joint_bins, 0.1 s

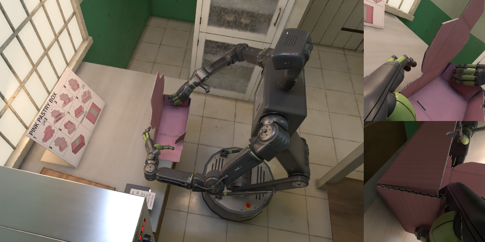R joints 39 49 -61 108 43 -29 -48, 526 -128 833, 77 -1 -64, 2 100 1, 14, tips 13 34 124, 22 64 124, 5 62 123, -12 61 121, -28 63 109. L joints 38 30 -28 56 117 -76 -17, 519 150 862, -44 -84 -33, -87 48 -6, 96, tips 15 36 106, 21 -129 107, 4 -130 108, -12 -131 104, -31 -125 83. Torso joints 402. Base. Camera 322 848 2075, 8 -56 -83, -98 -21 4

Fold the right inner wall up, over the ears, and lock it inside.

128 128 128 128 128 128 128 0 128 128 128 128 128 128 128 128 128 128 128 128 128 128 128 128 128 126 126 126 126 132 255 128 128 128 128 128 128 128 128 128 128 128 128 128 128 128 128 128 128 128
